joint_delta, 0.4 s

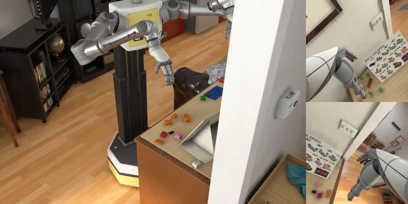R joints 71 59 -40 99 -117 91 -133, 659 -201 457, 0 0 -100, 100 0 0, 104, tips 9 -10 133, 25 112 135, 7 113 135, -11 113 131. L joints 60 70 -31 126 68 -96 61, 610 289 500, 0 0 -100, -100 0 0, 104, tips 9 10 133, 26 -112 135, 6 -113 135, -11 -44 71. Torso joints 901. Base. Camera 1718 -911 1187, -70 43 -57, 53 85 -2

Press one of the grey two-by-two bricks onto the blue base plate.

R500499500499500500500500 L469493486487463528490480t502487501i500512500m500512500r500500501 B500500500
